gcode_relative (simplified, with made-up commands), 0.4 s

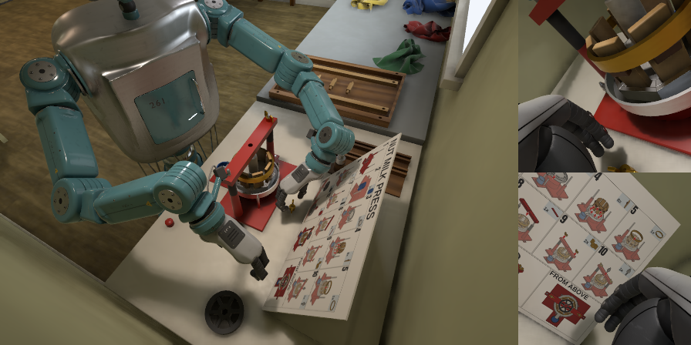R 663 -146 932, 0 0 -100, 98 18 0, 33, tips 15 23 125, 21 71 125, 4 71 125. L 580 81 825, 0 0 -100, 21 98 0, 40, tips 15 -19 125, 21 -74 126, 4 -74 126. Base. Camera 857 -245 1482, -50 39 -78, 67 74 -6

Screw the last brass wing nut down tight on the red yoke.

T1 G91 G1 X0.0 Y0.0 Z0.0 A0.0 B0.0 C0.0 S33.2
T2 G91 G1 X-0.9 Y-0.2 Z-7.6 A0.0 B0.0 C0.0 S40.0
